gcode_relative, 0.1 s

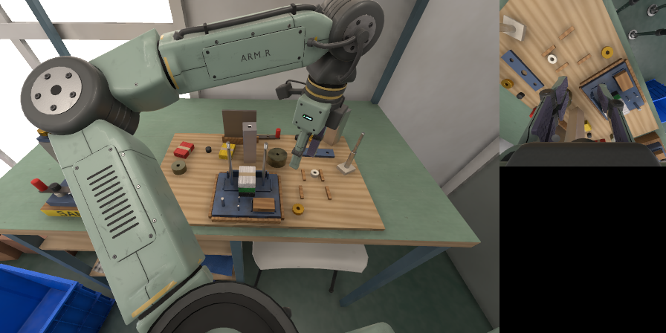R 521 -236 136, 5 4 -100, -59 81 1, 47. Base. Head -17 47. Camera 232 -24 456, 65 -20 -73, -30 -95 0

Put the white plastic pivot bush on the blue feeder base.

G91 G1 X6.7 Y-14.1 Z-13.3 A-0.4 B0.5 C7.6 S47.5
